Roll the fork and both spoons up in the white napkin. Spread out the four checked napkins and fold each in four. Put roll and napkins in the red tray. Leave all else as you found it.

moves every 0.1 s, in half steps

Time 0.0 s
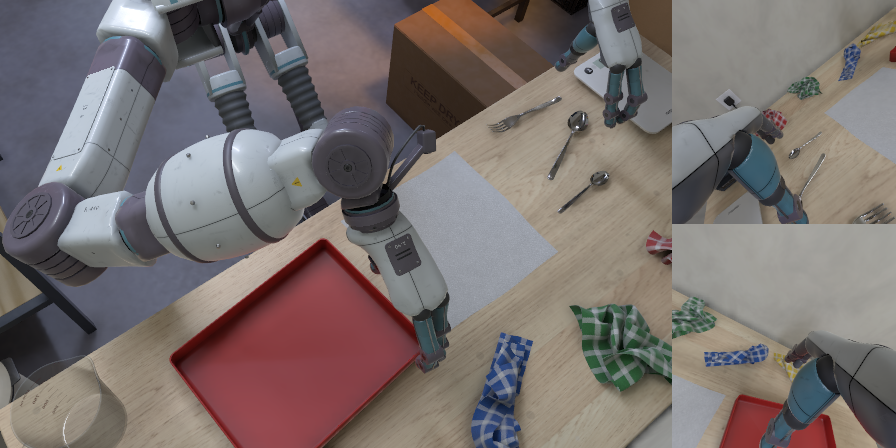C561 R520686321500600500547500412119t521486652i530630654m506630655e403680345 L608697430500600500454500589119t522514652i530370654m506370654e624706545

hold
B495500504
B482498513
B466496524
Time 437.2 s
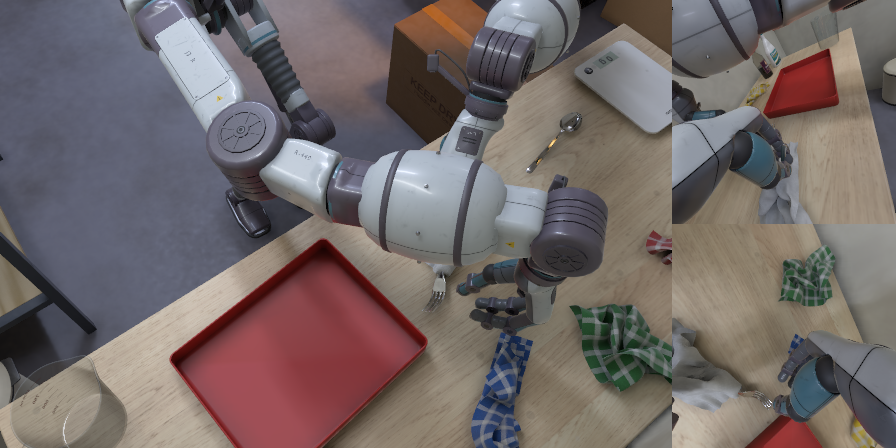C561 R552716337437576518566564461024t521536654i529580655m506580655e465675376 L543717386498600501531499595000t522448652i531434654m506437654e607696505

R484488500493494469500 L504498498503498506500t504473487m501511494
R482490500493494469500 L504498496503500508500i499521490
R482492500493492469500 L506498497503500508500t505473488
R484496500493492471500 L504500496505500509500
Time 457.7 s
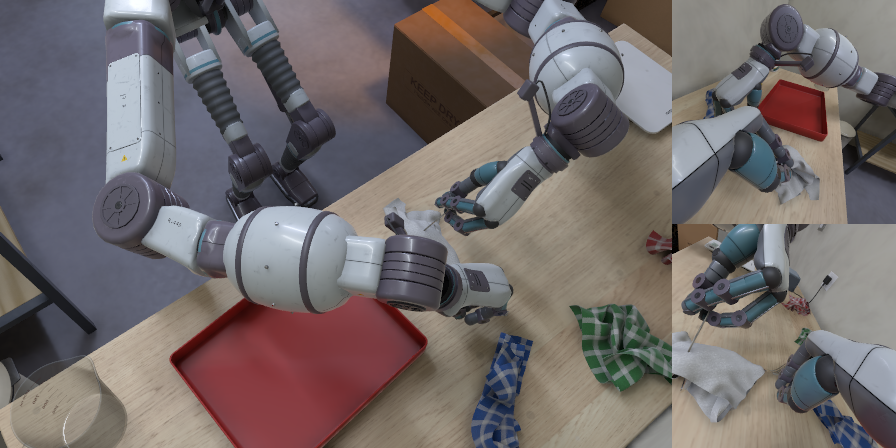C561 R549725335501600500599500517000t520551652i530565655m506565654e422699364 L544711379442576530534488593000t519453652i530440654m506437654e600704493

Rt501502500
hold
hold
Li501497500
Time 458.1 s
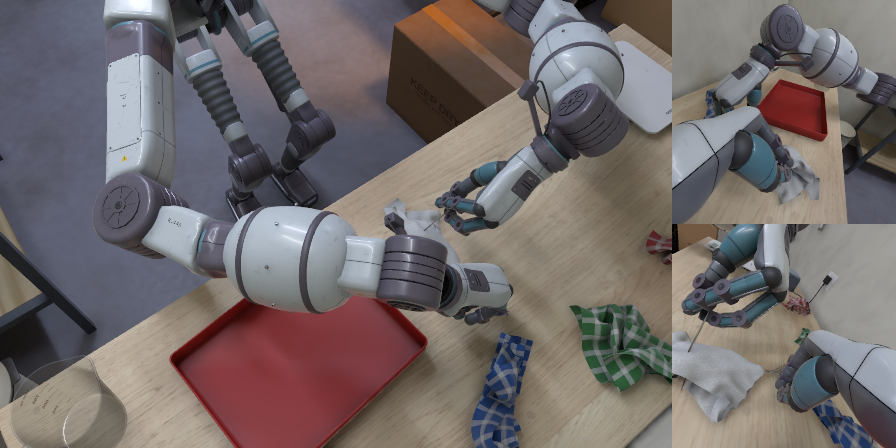C561 R549725335500600500599500517000t520551653i530565654m506565654e422699364 L544711379442576530534488593000t519453652i530440654m506437654e600704493

Li501497500
Ri500498499
Li500497500
Li500497500
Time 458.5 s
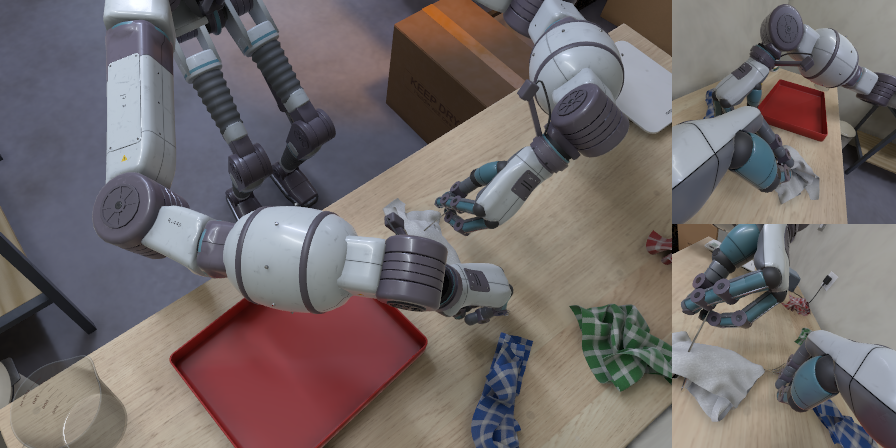C561 R549725335501600500599500517000t520551653i530565654m506565654e422699364 L544711379442576530534488593000t519453652i531440654m506437654e600704493

Li500497500
Li500497500
Li500497500
hold
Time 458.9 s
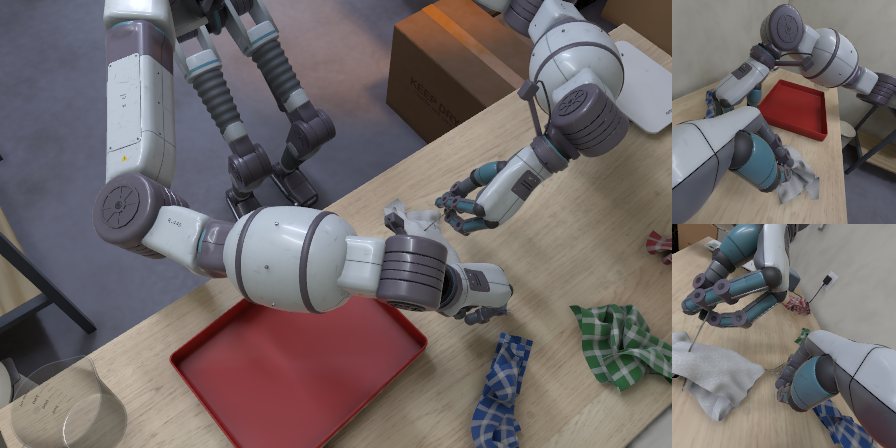C561 R549725335501600500599500517000t520551653i530565654m506565654e422699364 L544711379442576530534488593000t519453652i530440654m506437654e600704493

hold
hold
hold
Li501497500
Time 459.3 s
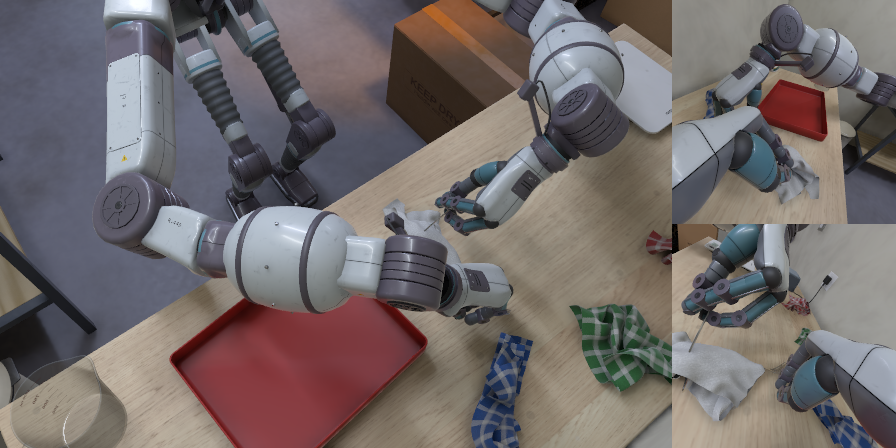C561 R549725335501600500599500517000t520551653i530565654m506565654e422699364 L544711379442576530534488593000t519453652i530440654m506437654e600704493

Li501497500
hold
hold
hold
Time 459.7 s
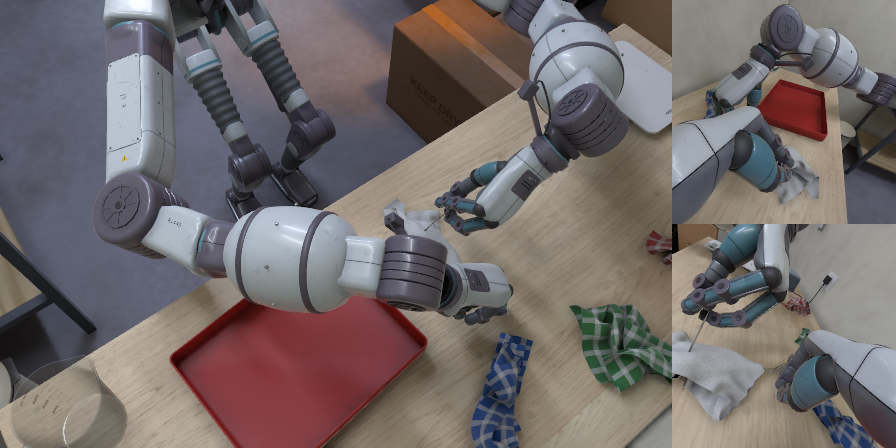C561 R549725335501600500599500517000t520551653i530565654m506565654e422699364 L544711379442576530534488593000t519453652i531440654m506437654e600704493

Li500497500
Li500497500
Li500497500
Li500497500
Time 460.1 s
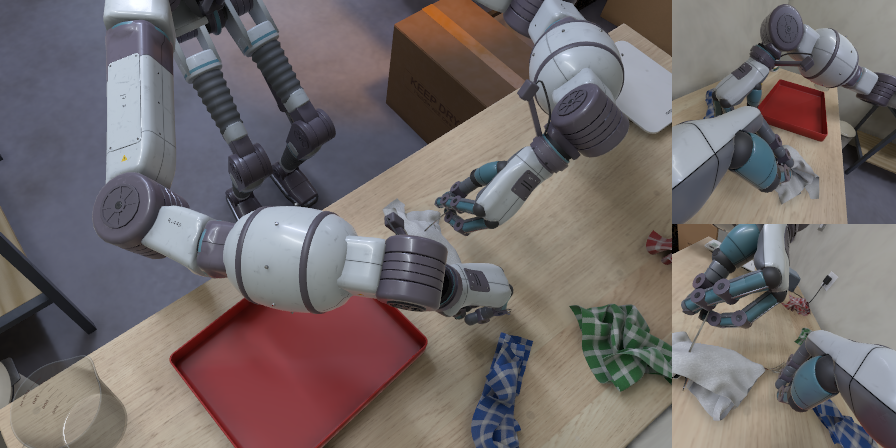C561 R549725335501600500599500517000t520551653i530565654m506565654e422699364 L544711379442576530534488593000t519453652i530440654m506437654e600704493

Li500497500
Li500497500
hold
hold
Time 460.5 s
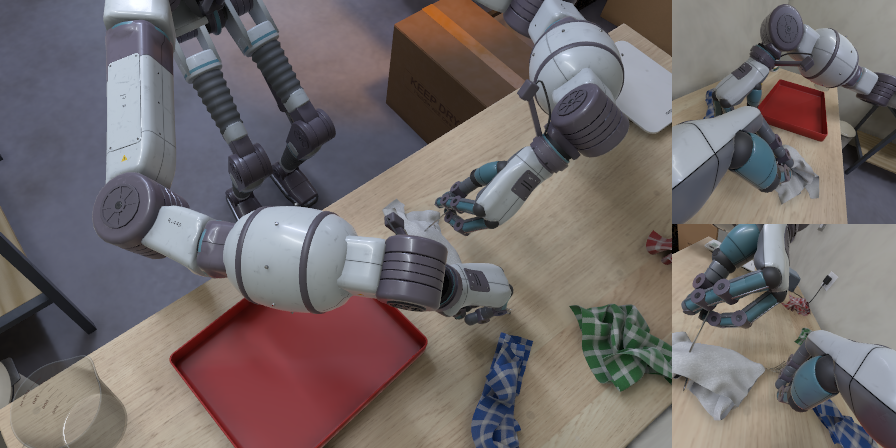C561 R549725335501600500599500517000t520551653i530565654m506565654e422699364 L544711379442576530534488593000t519453652i530440654m506437654e600704493

hold
hold
hold
Li501497500
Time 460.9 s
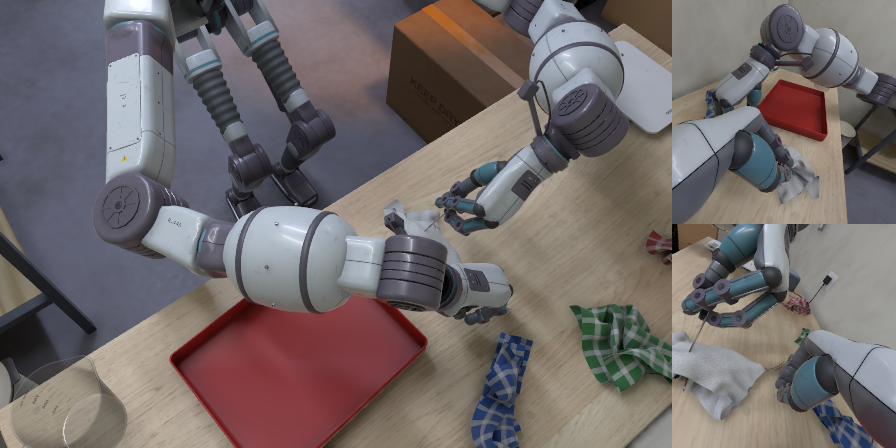C561 R549725335501600500599500517000t520551653i530565654m506565654e422699364 L544711379442576530534488593000t519453652i530440654m506437654e600704493

Li501497500
hold
hold
hold
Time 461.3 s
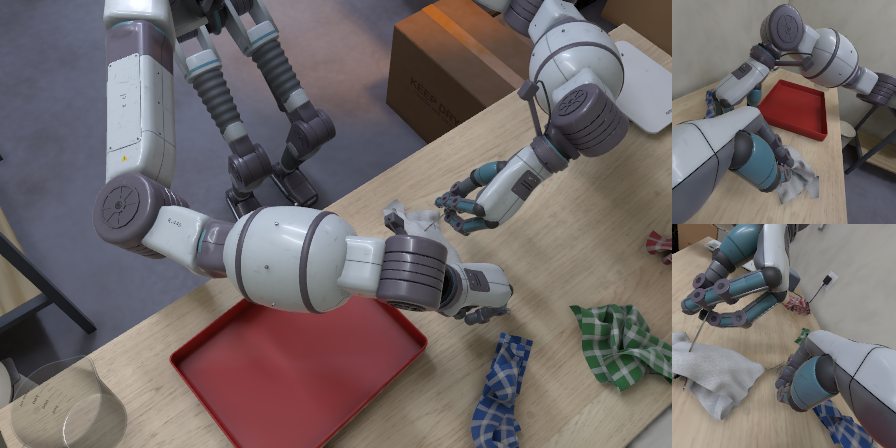C561 R549725335501600500599500517000t520551653i530565654m506565654e422699364 L544711379442576530534488593000t519453652i531440654m506437654e600704493

hold
Li500497500
Li500497500
Li500497500
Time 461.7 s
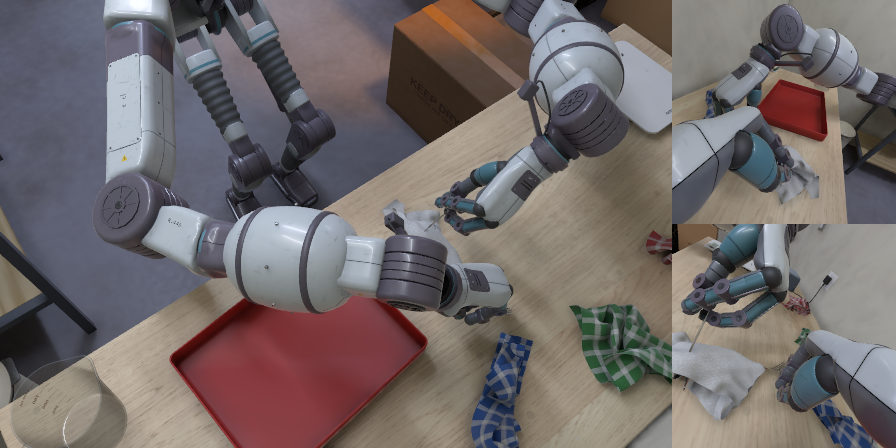C561 R549725335501600500599500517000t520551653i530565654m506565654e422699364 L544711379442576530534488593000t519453652i531440654m506437654e600704493

Li500497500
Li500497500
Li500497500
hold
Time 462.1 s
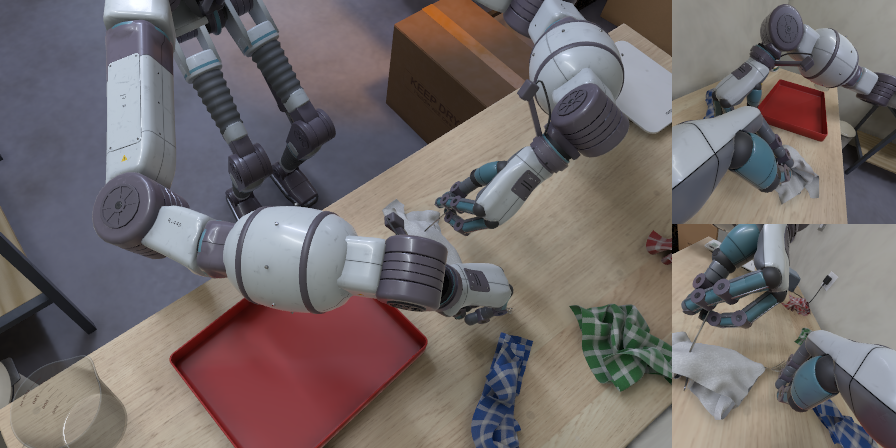C561 R549725335501600500599500517000t520551653i530565654m506565654e422699364 L544711379442576530534488593000t519453652i530440654m506437654e600704493

hold
hold
hold
hold
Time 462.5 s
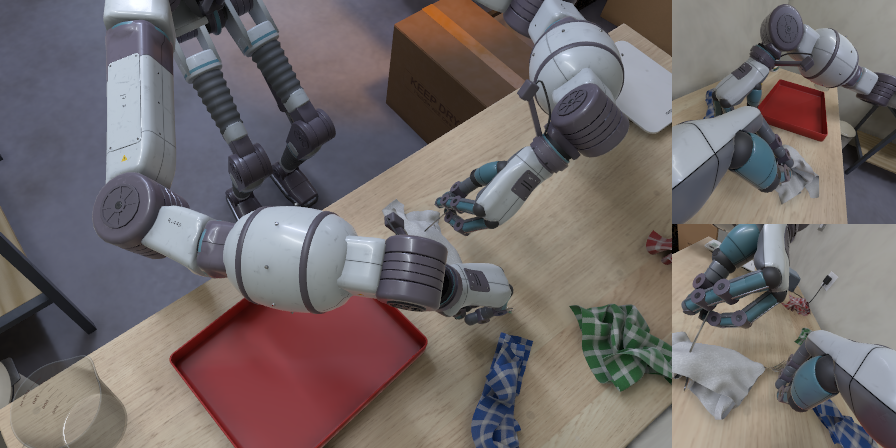C561 R549725335501600500599500517000t520551653i530565654m506565654e422699364 L544711379442576530534488593000t519453652i530440654m506437654e600704493

R506500503500492500500 Li501497500
R513500507500482500500 Lt501497499i501497500
R523500512500476500500
R527502515500472502500
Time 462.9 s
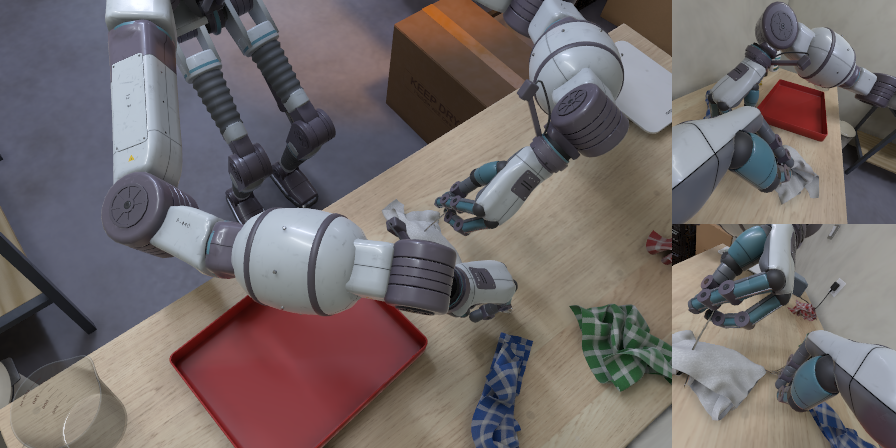C561 R551725337501600500596499527000t520551653i530565654m506565654e426699365 L544711379442576530534488593000t519453652i531440654m506437654e600704493

R529500517500466502500
R529500517500464500500
R529500515500468500500
R527502515500470500500
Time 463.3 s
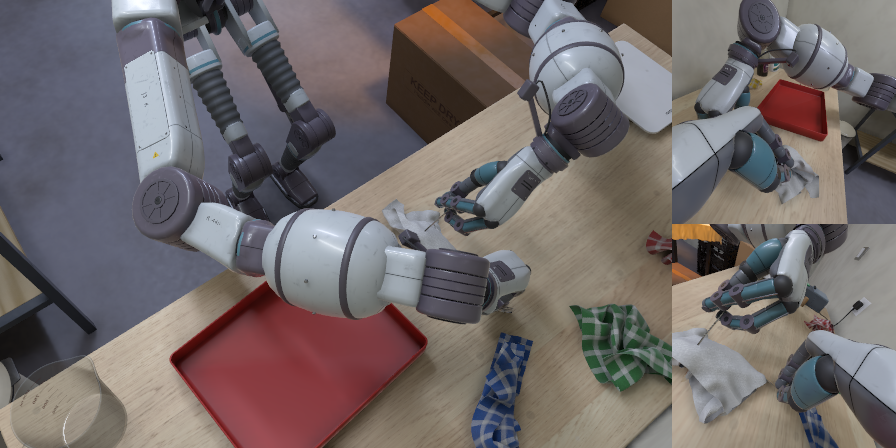C561 R557725340500600500587500550000t520551653i530565654m506565654e438698367 L544711379442576530534488593000t519453652i531440654m506437654e600704493

R523500512500476500500
R515500509500482500500
R508500505500490502500
hold
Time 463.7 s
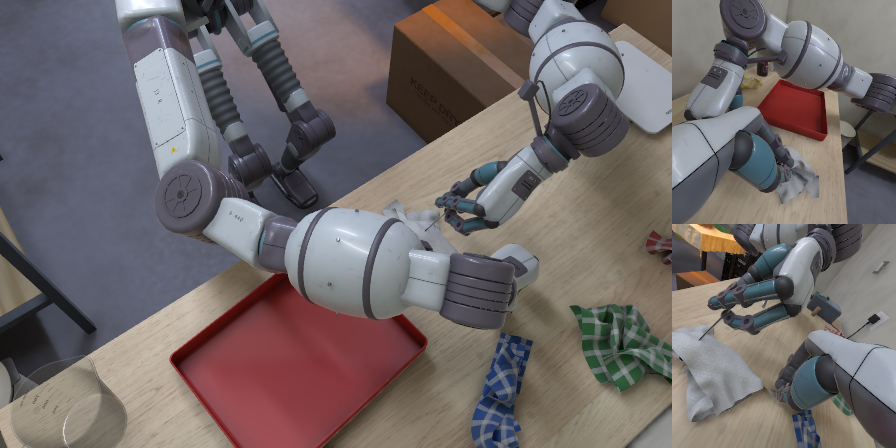C561 R561725342500600500579500561000t520551653i530565654m506565654e446697369 L544711379442576530534488593000t519453652i531440654m506437654e600704493

Ri500498500
hold
hold
Li500497500
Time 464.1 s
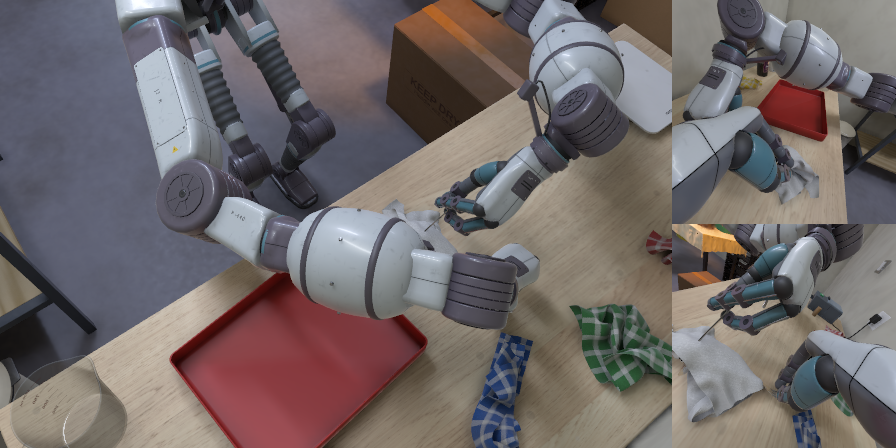C561 R561725342500600500579500561000t520551653i530565655m506565654e446697369 L544711379442576530534488593000t519453652i531440654m506437654e600704493

Li500497500
Li500497500
Li500497500
R500504500 Li500497500
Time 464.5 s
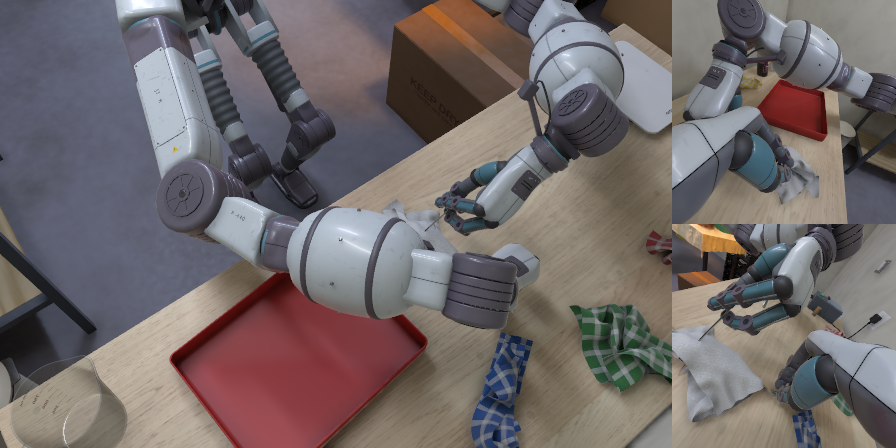C561 R561725342500600500579500561000t520551653i530565655m506565654e446697369 L544711379442576530534488593000t519453652i530440654m506437654e600704493

R500508502 Li500497500
R502512504
R502512504i500497499e492502499 Li501497500
R502512504 Li501497500
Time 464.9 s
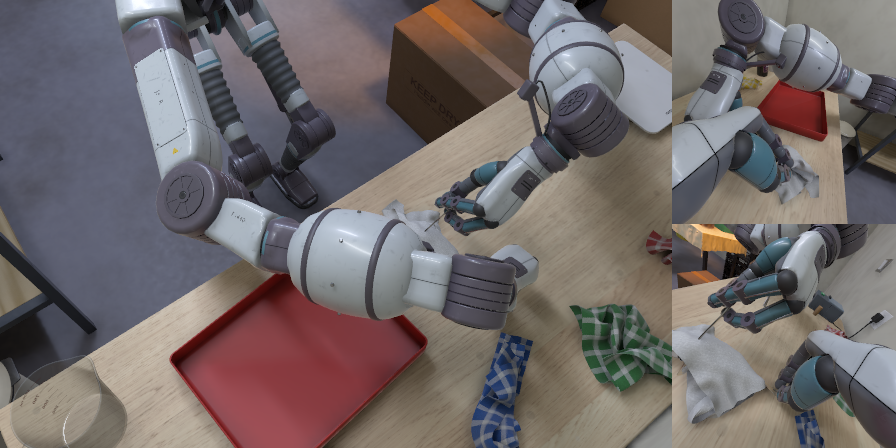C561 R561727343500600500579500561000t520551653i530565655m506565654e446698369 L544711379442576530534488593000t519453652i530440654m506437654e600704493

R500510502 Li500497500
R500510502 Li500496500
R500510500 Li500496500
R500512500t502507498i499494498m500498500 Li501497500
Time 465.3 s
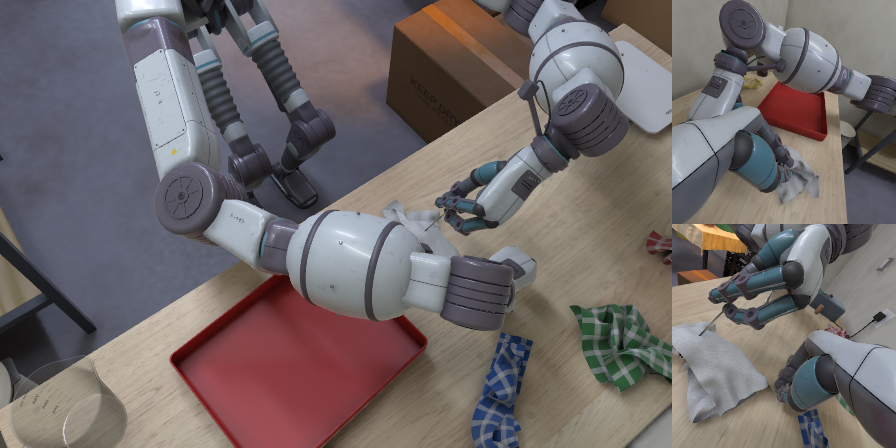C561 R561729343500600500579500561000t520551653i530565655m506565653e445699369 L544711379442576530534488593000t519453652i530439654m506437654e600704493

R502516500t503520492i499486494m500495498 Li501497500
R502518500t505531486i498478490m500492497 Li500497500
R500500500i499480490 Li500497500
R500498498t504524490i498484493m501496499 Li500497500
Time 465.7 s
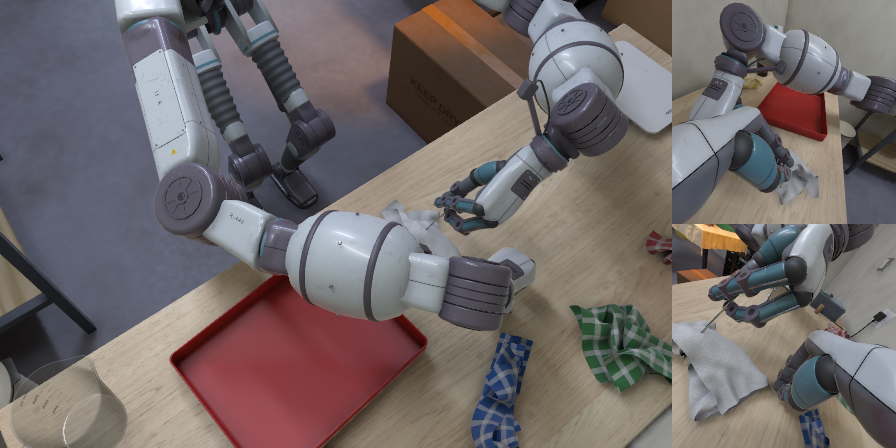C561 R561730343500600500579500561000t520553652i531563654m506561652e445699369 L543711379442576530534488593000t519453652i531439654m506437654e600704493

Rt504519493i498486494m501497499 Li500497500
Rt505520492 Li500497500
Rt504516494i499488495m500498499 Li500497500
hold
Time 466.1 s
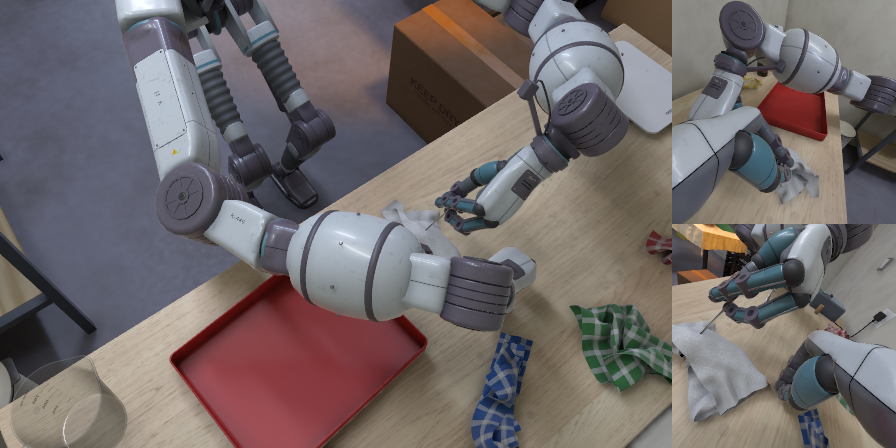C561 R561729343500600500579500561000t519554652i529564655m506562653e445699369 L544711379442576530534488593000t519453652i530439654m506437654e600704493

hold
R502504500t504517493i499487494
R502508500t504518493i499486494m500497498
R500514500t504519493
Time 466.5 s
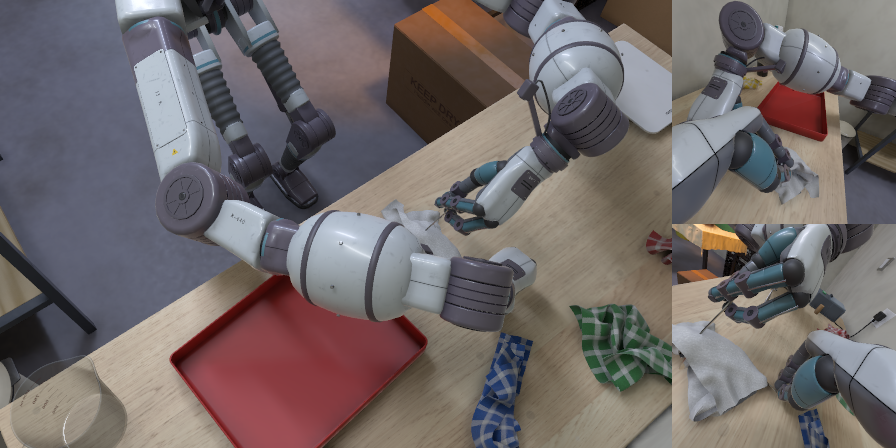C561 R561730343500600500579500561000t520554652i531564654m506562652e445699369 L544711379442576530534488593000t519453652i530439654m506437654e600704493

R500516500i498486494m500496499
R502518500
R502518500t503514495i498489496m501498500
Rt503510497i499491497m501500501
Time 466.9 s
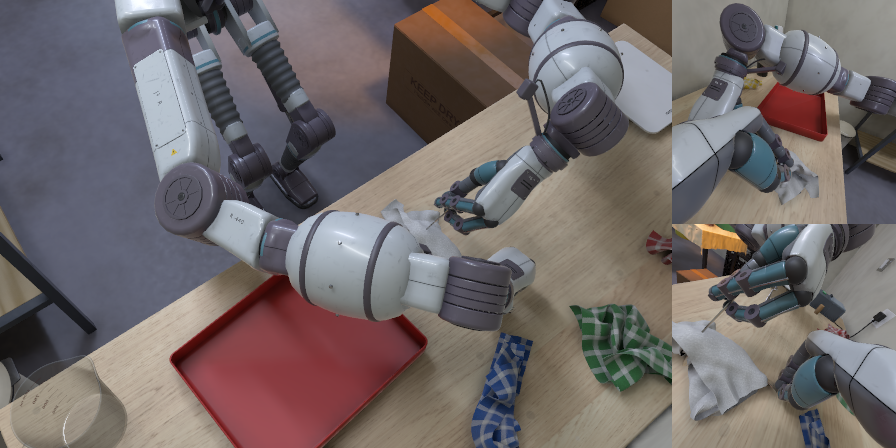C561 R561730343501600500579500561000t520554652i530564655m506561652e445700369 L544711379442576530534488593000t519453652i530439654m506437654e600704493

R502520498t503505498i500494498m500502501
R500522498t502503499i500495498m500503502 Li500498500
R500522498
Li500498500
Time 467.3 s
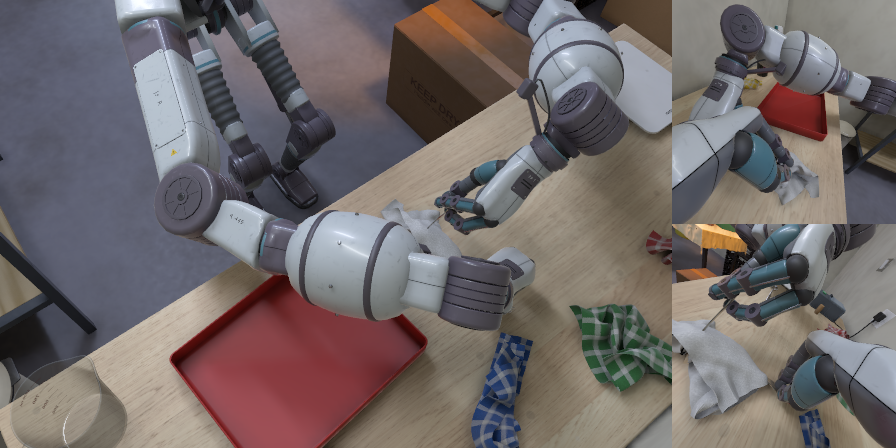C561 R561730343501600499579500561000t520552652i530564655m506561651e445700369 L544711379443576530534488593000t519452652i530439654m506438653e600703493

Li500498500
R500522498 Lt501497500i500498500
Rt502506498 Li500498500
Rt502504499 Li500498500
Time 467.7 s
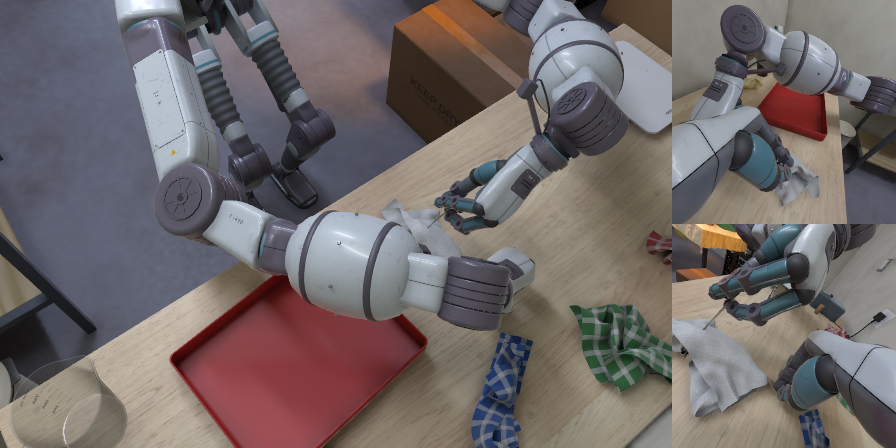C561 R561730343501600499579500561000t520552652i530564655m506561651e445700369 L544711379443576530534488593000t519452652i530438655m506438653e600703493

hold
Li500499499
hold
R500522498
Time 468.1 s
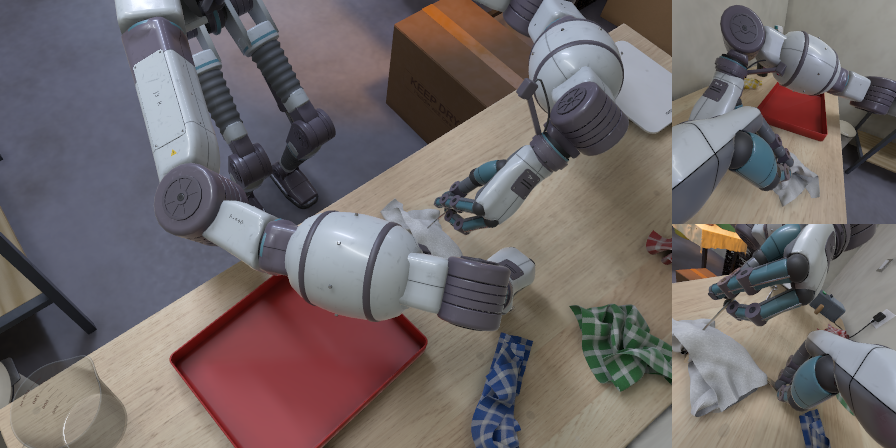C561 R561730343501600499579500561000t520552653i530564655m506560651e445700369 L544711379443576530534488593000t519452653i530438655m506438653e600703493

R500524498
hold
hold
Lt501497499
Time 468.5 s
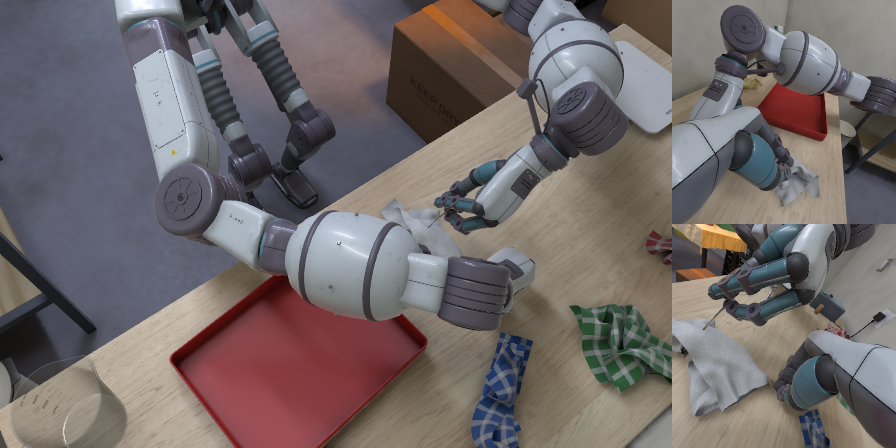C561 R561730343501600499579499561000t520552653i530564655m506560651e445700369 L544711379443576530534488593000t519452653i530438655m506438653e600703493

hold
hold
hold
hold
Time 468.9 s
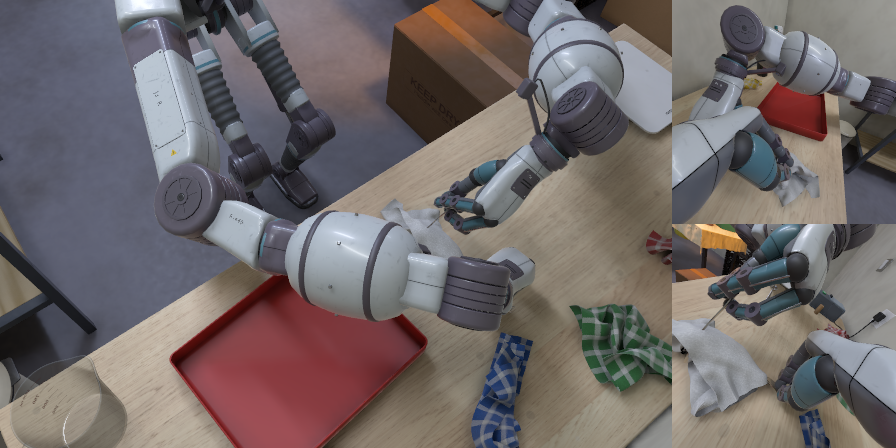C561 R561730343501600499579499561000t520552653i530564655m506560651e445700369 L543711379443576530534488593000t519452652i530438655m506438653e600703493

hold
hold
hold
hold
